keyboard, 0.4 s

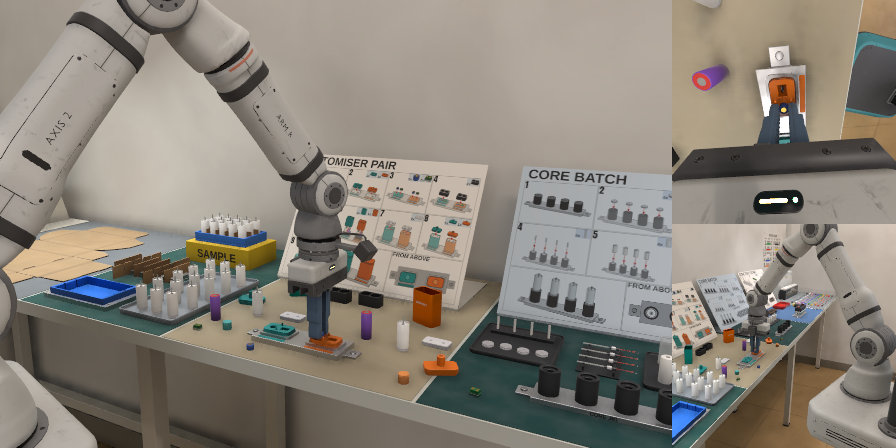R -27 374 913, 0 100 1, -48 0 -88, 11. Base. Camera 1208, 0 21 98, 100 0 0

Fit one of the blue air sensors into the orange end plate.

> f2 z15
